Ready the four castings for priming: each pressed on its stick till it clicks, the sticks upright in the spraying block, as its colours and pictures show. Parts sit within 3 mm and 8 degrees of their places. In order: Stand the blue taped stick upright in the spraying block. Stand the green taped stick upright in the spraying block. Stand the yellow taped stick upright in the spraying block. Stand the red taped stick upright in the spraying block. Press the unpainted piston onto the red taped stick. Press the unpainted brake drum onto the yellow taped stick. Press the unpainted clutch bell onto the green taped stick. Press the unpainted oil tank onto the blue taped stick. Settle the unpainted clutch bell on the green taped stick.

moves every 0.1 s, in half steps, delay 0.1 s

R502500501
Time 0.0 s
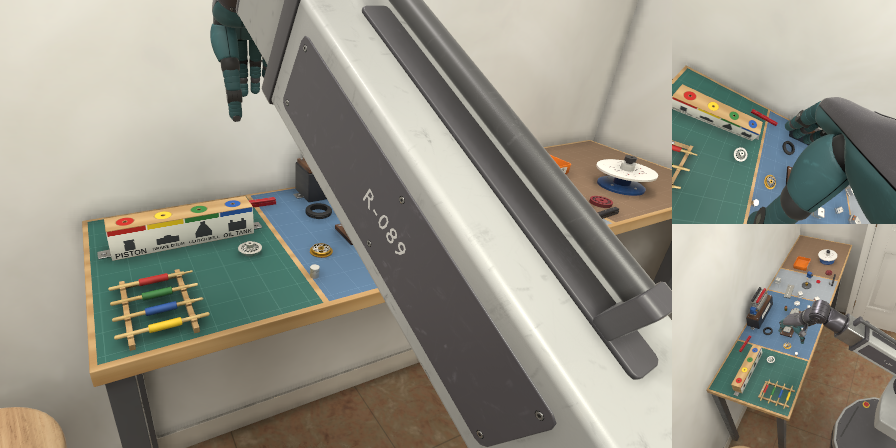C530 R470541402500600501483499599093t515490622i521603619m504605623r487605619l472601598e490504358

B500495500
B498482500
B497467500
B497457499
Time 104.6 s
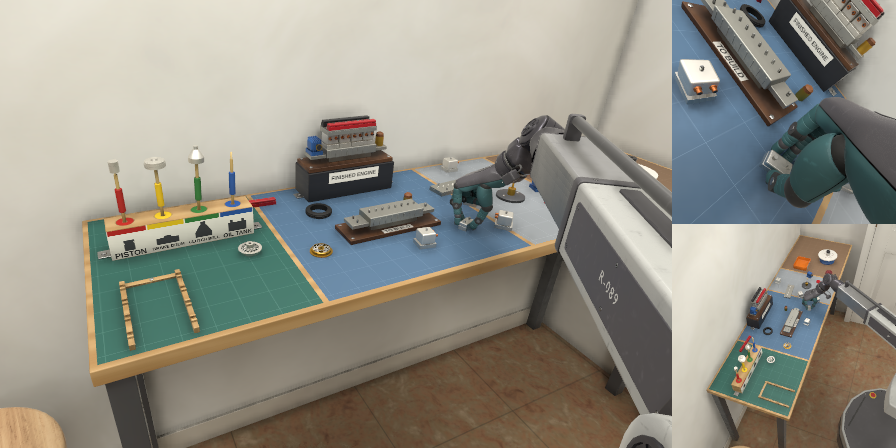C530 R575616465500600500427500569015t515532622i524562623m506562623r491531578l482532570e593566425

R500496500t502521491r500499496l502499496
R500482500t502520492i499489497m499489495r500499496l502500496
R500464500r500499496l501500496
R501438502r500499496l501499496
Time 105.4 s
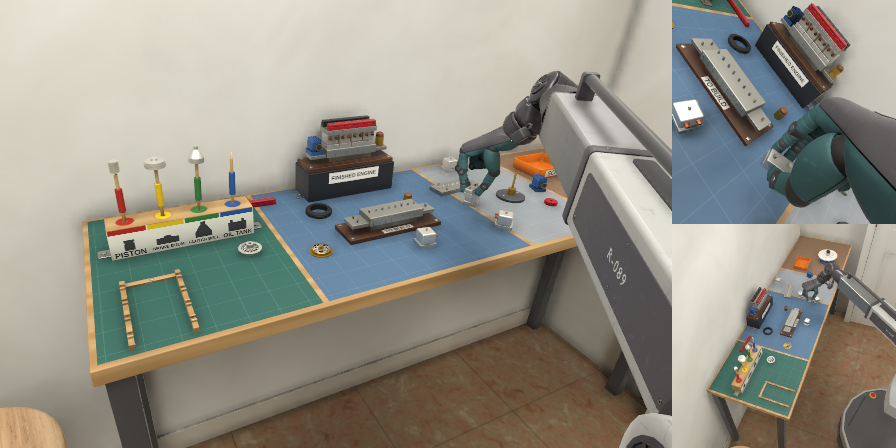C530 R575594465500600500427500569013t515534622i524562623m506562623r492529569l484531559e593550425

R451412497500504500500
R426434496500506500500r500500497l500500499
R407456495500510500500
R398474493500510500500
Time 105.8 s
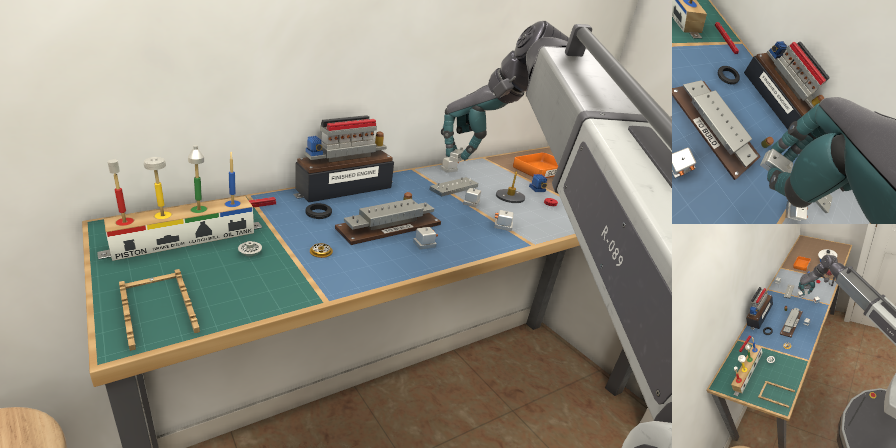C530 R562577464501600500431500572013t515534621i524562623m506562623r492528566l483531557e583533423

R396486492500510500500
R396490492501510502500r500501498
R394490493501510502500
R395490495500510500500
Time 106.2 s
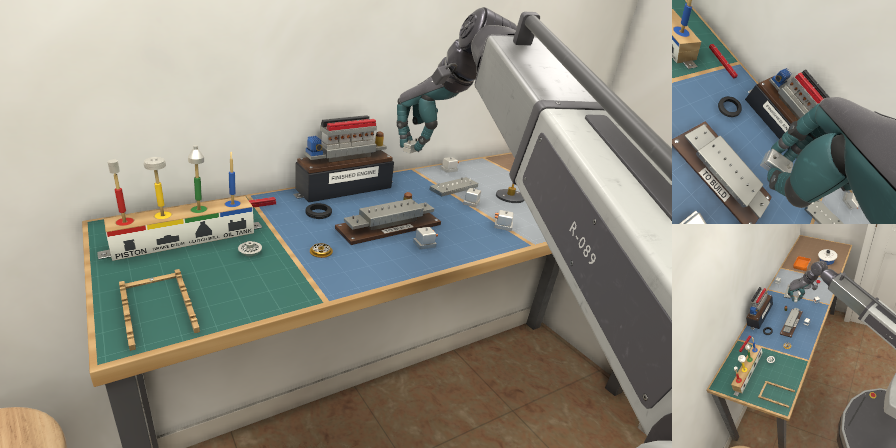C530 R538574462501600500437500577013t515534621i524562623m506562623r492528565l483531556e562530420

R395490495500510500500
R394488493501510502500
R396488492501510502500
R396488492500510500500
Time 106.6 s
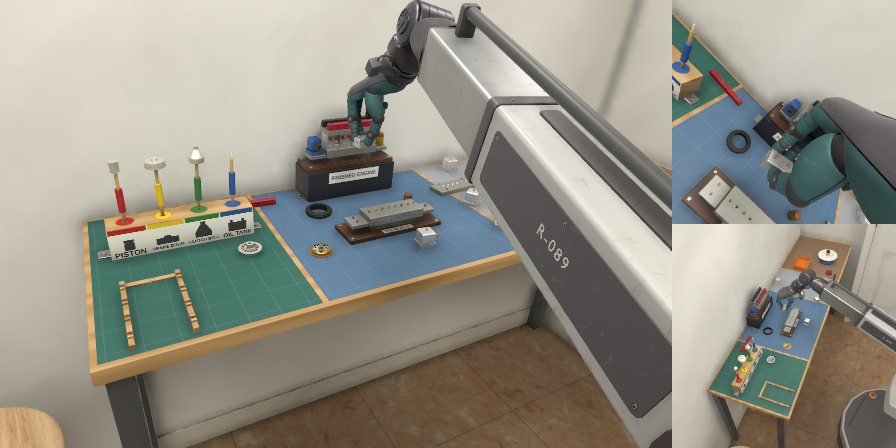C530 R514571461501600500443500582013t515534621i524562623m506562623r492529565l483531556e540528417

R396490492500510500500
R396490494501510502500
R396488494501510502500
R396488494500510500500
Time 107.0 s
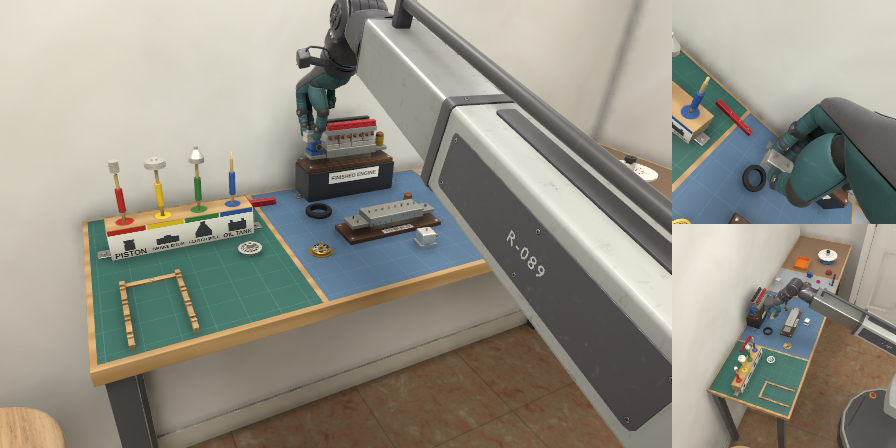C530 R490569459500600500450500587013t515534621i524562623m506562623r492529565l483531556e518526415

R398492492500510500500
R404500492501508502500
R415506495501506502500
R437510497
